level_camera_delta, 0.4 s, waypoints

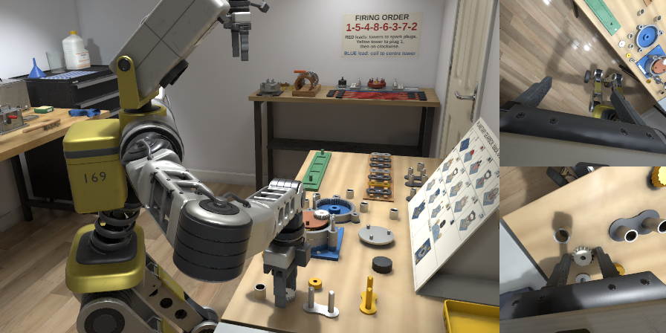R 56 534 719, 0 100 0, 42 0 91, 48. L -33 137 1342, 0 100 0, 24 0 -97, 110. Base. Camera 1366, -1 35 94, 100 3 0

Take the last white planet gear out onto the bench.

R509434518500517500500 L500500500 B500500500
